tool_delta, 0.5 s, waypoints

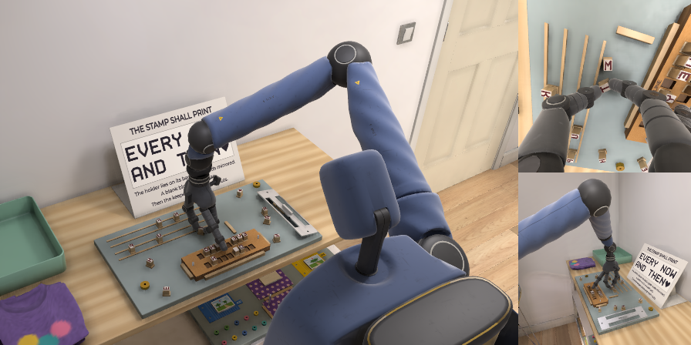R -109 1258 1398, 0 100 -1, 71 -1 -70, 64, tips 0 -16 177, 15 16 179, -15 126 155. Base. Camera 1310, 4 60 80, 100 -6 0

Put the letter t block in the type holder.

R499503463500500501485t500505498i500491497m500500500 B500500500
